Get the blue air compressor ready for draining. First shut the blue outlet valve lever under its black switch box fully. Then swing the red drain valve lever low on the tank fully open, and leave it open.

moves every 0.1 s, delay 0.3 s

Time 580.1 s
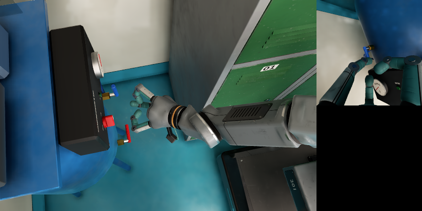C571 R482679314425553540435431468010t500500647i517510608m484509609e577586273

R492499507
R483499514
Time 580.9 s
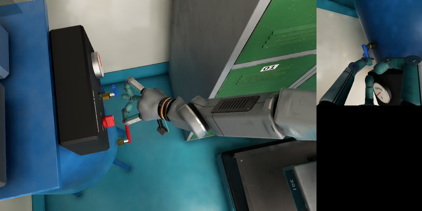C571 R473679321425552539435431467010t500500647i517510608m484509609e573591277

R491499506501500500500
R494498512
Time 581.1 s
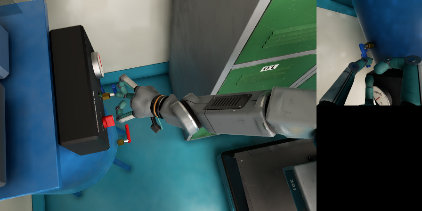C571 R469679321424552539435431467010t500500647i517510608m484509609e571593277

R495499517502501499500
R495500521503501498500
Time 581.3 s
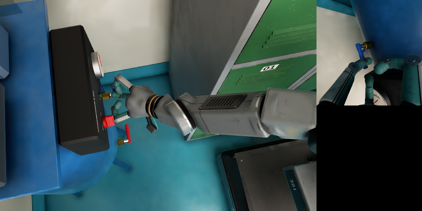C571 R467679321425552539435431467010t500500647i517510608m484509609e570594277

R495502525504501498500
R494506528504501499500t500496502
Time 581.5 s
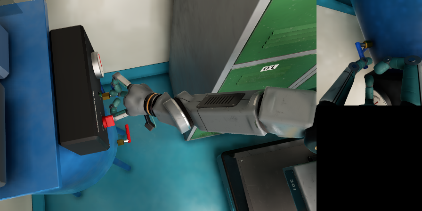C571 R466679323425553540435432467011t500502646i517510608m484509609e569595278

R494511527504501499500t500494503
R495515526504501498500
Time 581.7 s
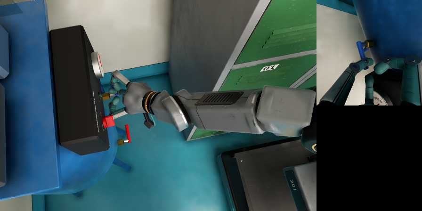C571 R466680326426553541434433466013t500504644i517510608m484509609e569596279

R495518522504501498500t500491505
R496521519504501498500
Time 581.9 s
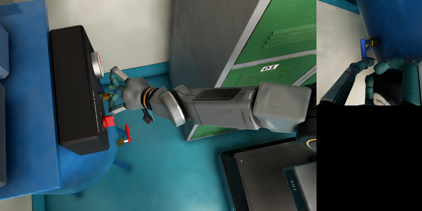C571 R465681330426552542433435465014t500506643i517510608m484509609e568598281

R497524514
R497525510
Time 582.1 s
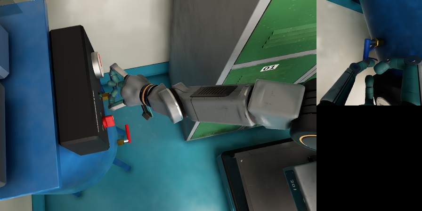C571 R464683333427552544432436463015t500508642i517510608m484509609e566600282

R498525506t500484508
R498523503500500499500t500482509
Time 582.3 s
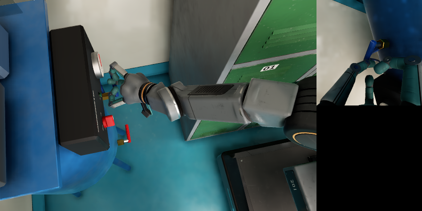C571 R464685335428552545432437462016t500509641i517510608m484509609e565602283

R499519501t500480510
Rt500482510
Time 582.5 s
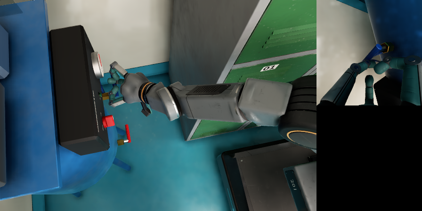C571 R464688336428551546432438462016t500510641i517510608m484509609e564604284

Rt500481510
Rt500480511
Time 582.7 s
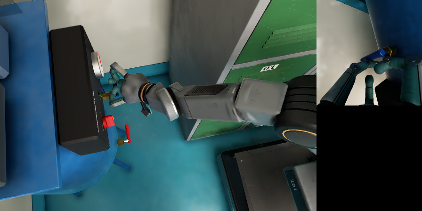C571 R464689337428551546432438462015t500509641i517510608m484509609e563606285

Rt500478511
Rt500477511
R500511499t500476511
R501502500t500475511
R504493500t500474512
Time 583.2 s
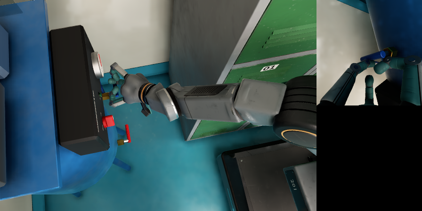C571 R464689337427551546432438462015t500508643i517510608m484509609e563606285

R513489498t500473511
R522490494t500474509
R532497489498501499500
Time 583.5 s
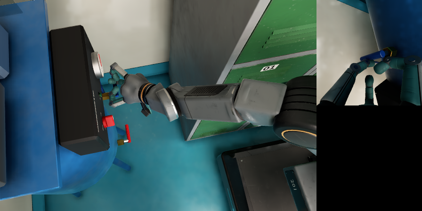C571 R464689336428551546432438462013t500505644i517510608m484509609e564605284

R537507484496501499500t500483505
R533521483492502500500t500508497
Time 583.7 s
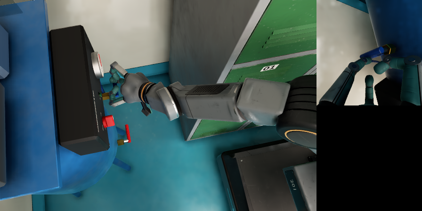C571 R465687336428552546431438462013t500495650i517510608m484509609e566602284

R528536482487504500500t500519494
R519549482484505500500t500520493
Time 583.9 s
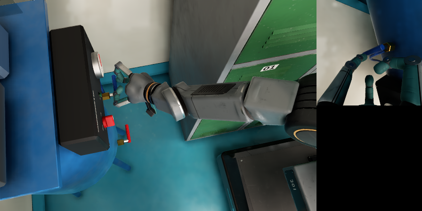C571 R470687335428553546431438463024t500478655i517510608m484509609e568598283

R514556483484505500500t500514494
R509561484484504500500
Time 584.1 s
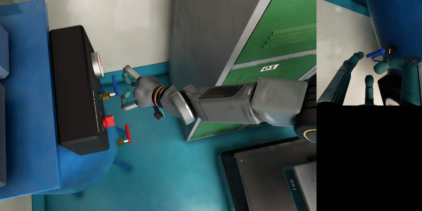C571 R476690332429554544431436466022t500481654i517510608m484509609e569598283

R506564485484504500500
R504565485484504500500
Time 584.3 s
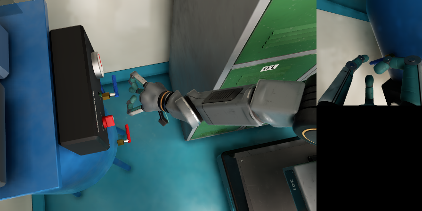C571 R479698329430558541430434474013t500495649i517510608m484509609e567601284

R502566486484504500500
R501565487484504500500
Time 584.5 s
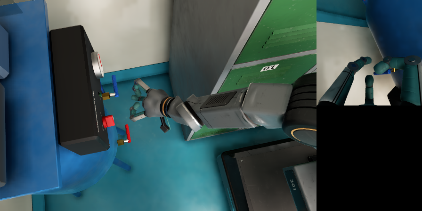C571 R480705327431561539429432480011t500499647i517510608m484509609e565603284

R500563488483504500500
R500561488483505500500
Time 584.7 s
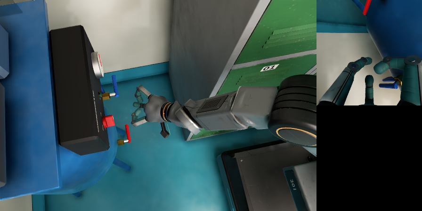C571 R481718324432565534429431489010t500500647i517510608m484509609e560612287

R499558489483505500500
R499555490484504500500
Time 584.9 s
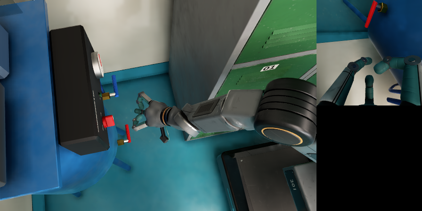C571 R481729322433568530429430497010t500500647i517510608m484509609e556619289

R499550491485504500500
R500536494489503500500
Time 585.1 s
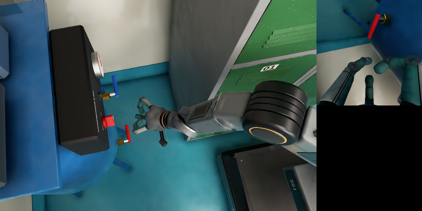C571 R480739320433570525429430506010t500500647i517510608m484509609e554626290

R500520496
hold
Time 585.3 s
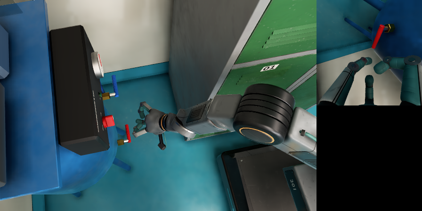C571 R480748318434572520429431514010t500500647i517510608m484509609e552633292

hold
hold
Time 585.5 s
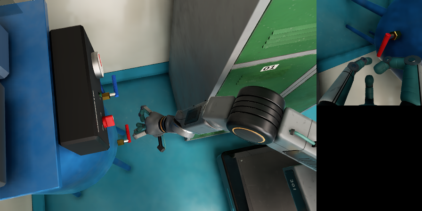C571 R480754317434573517429432519010t500500647i517510608m484509609e551637293

hold
hold
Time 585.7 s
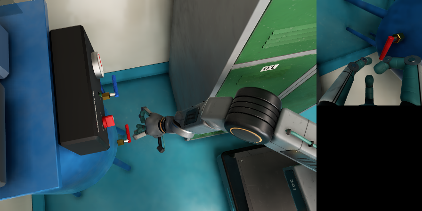C571 R480755317434574516429432520010t500500647i517510608m484509609e551638293

hold
R500498500
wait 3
R491506498
R481513495
R473514493
